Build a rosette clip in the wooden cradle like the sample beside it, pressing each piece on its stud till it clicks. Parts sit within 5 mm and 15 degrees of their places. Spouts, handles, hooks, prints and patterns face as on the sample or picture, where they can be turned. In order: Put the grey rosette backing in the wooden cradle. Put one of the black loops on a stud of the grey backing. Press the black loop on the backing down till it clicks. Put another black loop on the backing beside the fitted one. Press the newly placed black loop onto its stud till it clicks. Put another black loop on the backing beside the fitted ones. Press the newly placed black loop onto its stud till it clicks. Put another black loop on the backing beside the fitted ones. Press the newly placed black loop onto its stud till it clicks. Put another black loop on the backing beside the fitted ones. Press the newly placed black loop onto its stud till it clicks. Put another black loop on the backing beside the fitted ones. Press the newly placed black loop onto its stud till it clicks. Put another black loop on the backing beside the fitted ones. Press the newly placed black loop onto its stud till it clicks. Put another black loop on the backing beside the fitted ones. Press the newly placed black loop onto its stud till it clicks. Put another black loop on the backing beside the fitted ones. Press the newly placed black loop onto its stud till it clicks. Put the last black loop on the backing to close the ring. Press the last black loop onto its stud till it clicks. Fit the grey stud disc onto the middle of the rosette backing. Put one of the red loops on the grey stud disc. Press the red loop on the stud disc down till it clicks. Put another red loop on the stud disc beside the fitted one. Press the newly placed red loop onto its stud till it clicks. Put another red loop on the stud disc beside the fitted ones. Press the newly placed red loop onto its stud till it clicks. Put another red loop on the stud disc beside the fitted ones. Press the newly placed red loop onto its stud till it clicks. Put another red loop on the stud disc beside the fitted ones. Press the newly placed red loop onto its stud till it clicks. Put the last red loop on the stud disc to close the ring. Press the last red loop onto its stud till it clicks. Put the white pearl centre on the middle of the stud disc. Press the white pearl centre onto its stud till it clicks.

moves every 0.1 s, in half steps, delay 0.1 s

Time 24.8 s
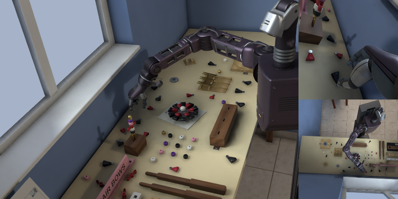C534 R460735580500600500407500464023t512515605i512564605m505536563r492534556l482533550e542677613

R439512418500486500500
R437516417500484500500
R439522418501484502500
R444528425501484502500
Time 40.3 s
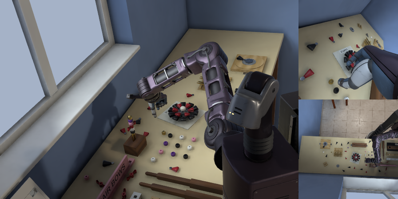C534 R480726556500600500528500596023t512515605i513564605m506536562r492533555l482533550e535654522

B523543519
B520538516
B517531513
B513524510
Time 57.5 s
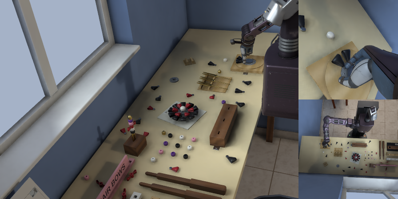C534 R596747681497599484510516598014t513519605i513555604m505537562r492534555l482533550e642661636

Ri498519502e515536499
Ri498520502e511536500
Ri498521502e509534501
Ri498522501e505534502
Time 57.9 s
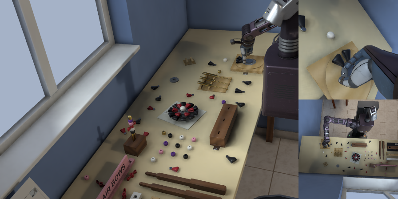C534 R596747681497599484510516598015t513519605i513556605m505537562r492534555l482533550e646666635

Ri498522501e508528499
Ri498523501e506528500
Re506528500
Ri498524500e504528500
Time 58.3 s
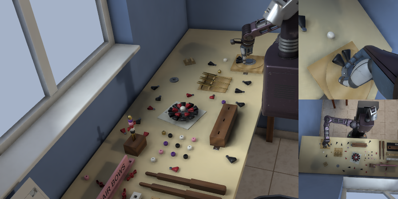C534 R596746680497599484510516598015t513519605i513556605m505537562r492534555l482533550e648670634

Ri498525500e503528501
hold
R498522501t500496500i499529498
R499500498i499531498
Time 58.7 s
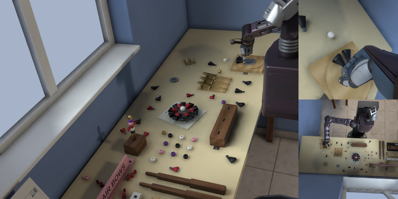C534 R596746680497599484510516598016t513519605i513557605m505537562r492534555l482533550e650675634

R495474498i500531497
R471456502497494499500i500526497
R443446502502488499500i500496500
R413458496504484499500i500481502
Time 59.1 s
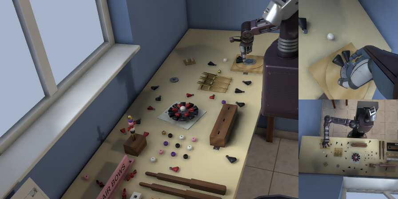C534 R595744680498598482510518598033t513515605i512584604m505537562r492534555l482533550e650674634

R393472495504482500500i500478502
R385486494504480500500
R385490490504480500500i501494500
R387494483506480500500
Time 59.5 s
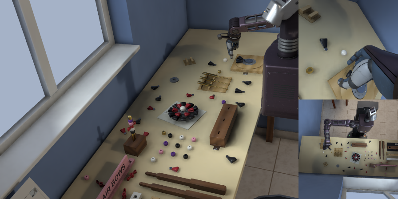C534 R576736680500599484498516599024t513515605i512567605m505537562r492534555l482533550e639677639

R386494481506480500500
R387496478505480502500i500499500
R387496478505480502500e409494515
R388498474505480502500e407482509
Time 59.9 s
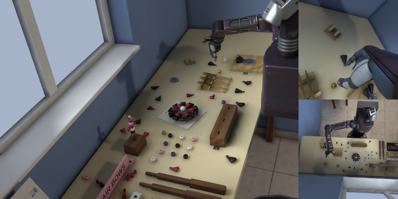C534 R554735677502599488484512598023t513515605i513565605m505537562r492534555l482533550e623682643

R389496473507480502500e410484504
R390502469505480502500e409500498
R390502469505480502500
R391502466505482502500
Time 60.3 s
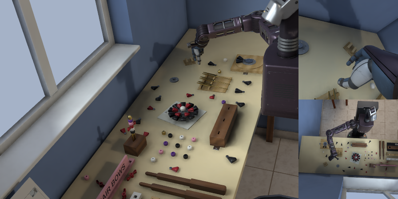C534 R532735673503600491471509595023t513515605i513564605m505537562r492534555l482533550e605680644

R392504464505482502500
R393504461505480502500
R393506459505480502500
R396508456506480504500
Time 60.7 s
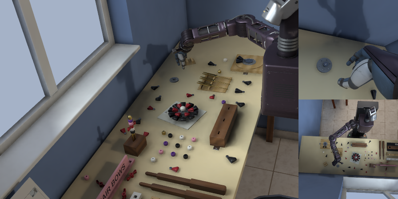C534 R511736666503600495459506591023t513515605i513564605m505537562r492534555l482533550e587681641

R397512453506480504500
R400520450506480504500
R408528449503480503500
R433538457503484503500
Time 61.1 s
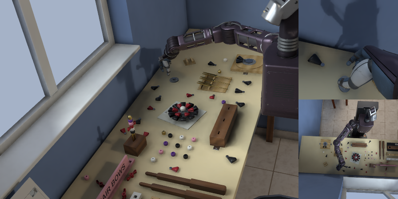C534 R491739658502600498447502585023t513515605i513564605m505537562r492534555l482533550e570684633

R459542471503488503500
R484532485
hold
hold
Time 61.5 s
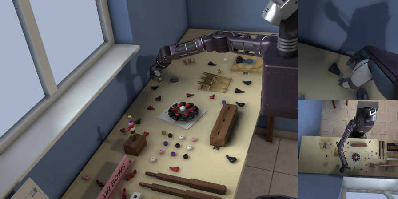C534 R481746652500600500440500580023t513515605i513564605m505537562r492534555l482533550e562689626

hold
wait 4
R487510494503500501500t500505500i500495500
R476522492505500502500
R478530491t500505500i500495500
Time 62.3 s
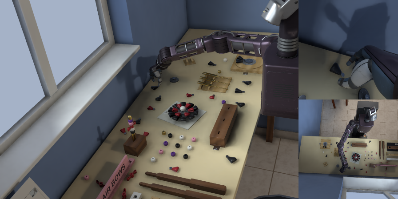C534 R480747652500600500440500580022t513515605i513563605m505537562r492534555l482533550e561690625

R490528495t500504500i500495500
R499518498501500502500t500504500i500495500
R502510499t500504500i500495500
R501504497t500505500i500495500
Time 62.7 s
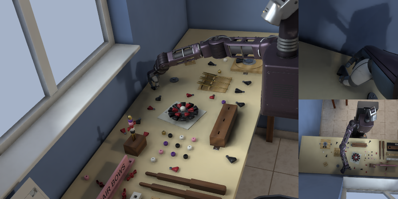C534 R477752651499600502440498580013t513521605i513557606m505537562r492534555l482533550e557693621

Rt500504500i500495500
Rt500505500i500494500
Rt500503499i500496499m500500499l500500499
Rm500500498r500500499
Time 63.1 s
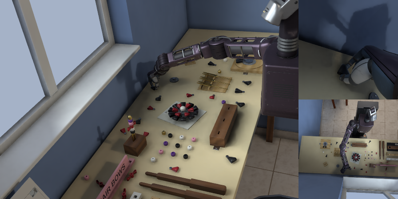C534 R477753651499600502440498580008t513524605i513553606m505537562r492534555l482533550e557693621

Rr500500498l500500498
Rm500500498
R501488497
R501472497
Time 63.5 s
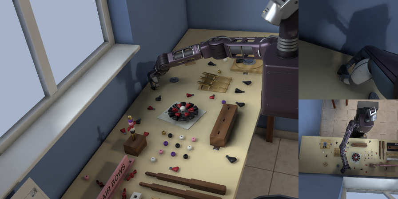C534 R477753651499600502440498580008t513524605i513552606m505537560r492534553l482533548e557693621

R513450501
R534434506500502500500e538458545
R563432513
R592444519500504500500
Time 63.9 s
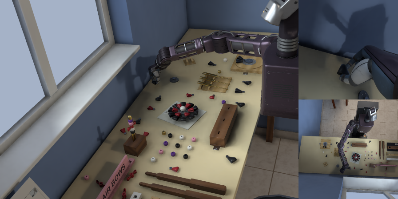C534 R481743652498600502441497580008t513524605i513552606m505537560r492534553l482533548e561689625

R612464524499504498500
R621476527499504498500
R622484524497504499500
R622488524497504499500
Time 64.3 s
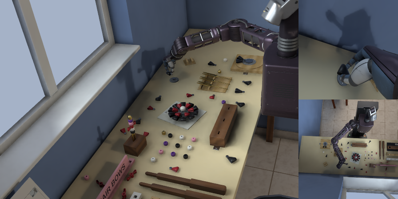C534 R499737656498600502442497582008t513524605i513552606m505537560r492534553l482533548e581683638

R623492526
R623494526499504498500
R623496526499504498500
R623498526499504498500
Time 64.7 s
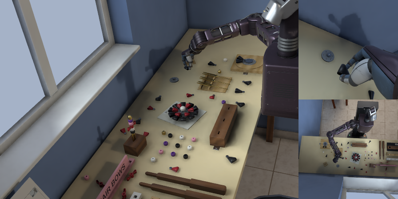C534 R522735662499600501444498583008t513524605i513552606m505537560r492534553l482533548e604682644

R621498527499504498500
R621500525
R621502525499504498500
R621502525
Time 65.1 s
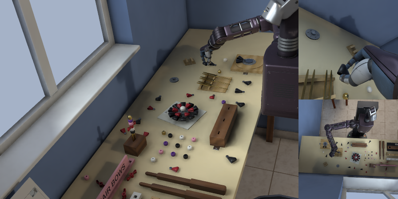C534 R549735668499600501446498584008t513524605i513552606m505537560r492534553l482533548e626680643

R621504527497504499500
R621506525
R619512526499504498500
R619516526500504500500e580496453
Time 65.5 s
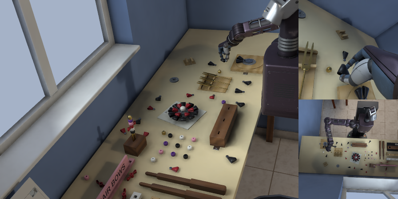C534 R572736673500600500448500586008t513524605i513552606m505537560r492534553l482533548e646676636

R603526523500504500500
R577538516500504500500
R546538508
R518522504
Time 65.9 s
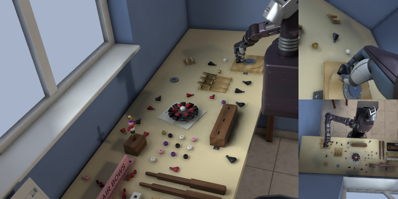C534 R591742677500600500450499587008t513524605i513552606m505537560r492534553l482533548e659675628

hold
R497500499
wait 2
R497506499
R499514498
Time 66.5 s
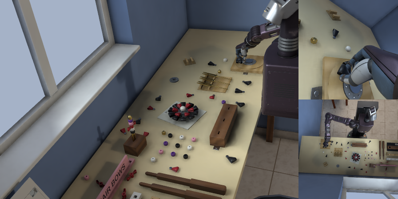C534 R592744678500600500451500587008t513524605i513552606m505537560r492534553l482533548e659675628

R499516498
R499514498
R497508499
R497506499
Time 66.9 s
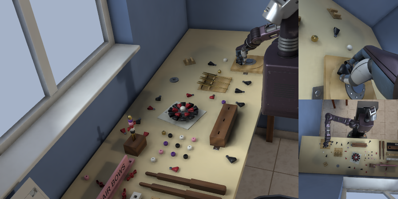C534 R592747678500600500451500587008t513524605i513552606m505537560r492534553l482533548e658675628

hold
hold
hold
hold
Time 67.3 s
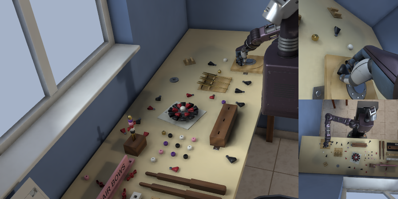C534 R592748678500600500451500587008t513524605i513552606m505537560r492534553l482533548e658675628

hold
R497500497
hold
hold
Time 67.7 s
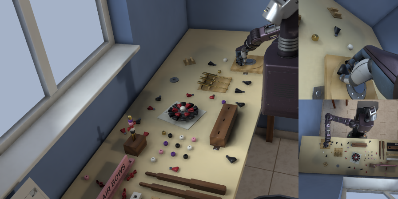C534 R592748678500600500451500587008t513524605i513552606m505537560r492534553l482533548e658675628

hold
Rt500501500i500499500
Rt501500500i500499500
Rt500498500i500502500
Rt500496500i500504500
Rt500493500i500508500m500500501r500500501
Rt500496500l500500501
